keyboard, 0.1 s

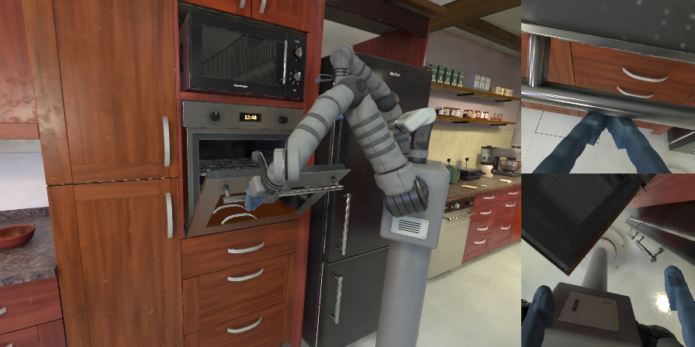R 333 -54 1113, 0 100 0, 17 0 99, 124. L -26 251 774, -37 64 67, 88 1 48, 0. Camera 1418, 1 18 98, 100 -3 0

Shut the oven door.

L> a8 r17 w15 k1 e1 l1
